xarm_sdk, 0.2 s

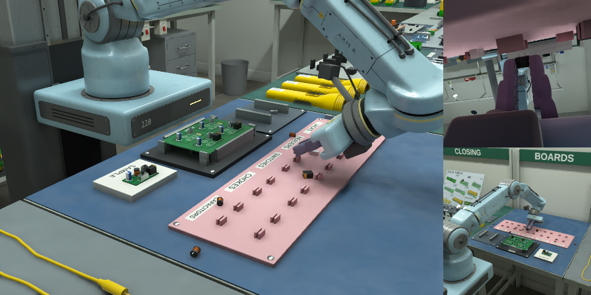R 570 -93 28, -83 0 -56, 0 -100 0, 12. Base. Camera 839 -766 319, -50 78 -38, 84 54 0
arm.set_servo_cartesian([569.9, -93.0, 28.3, 179.8, 55.9, -0.3])
arm.set_gripper_position(146)
base.move(0.0, 0.0, 0.0)

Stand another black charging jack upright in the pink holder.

arm.set_servo_cartesian([569.6, -92.8, 28.3, 179.6, 55.8, -0.3])
arm.set_gripper_position(0)
base.move(0.0, -0.1, 0.0)
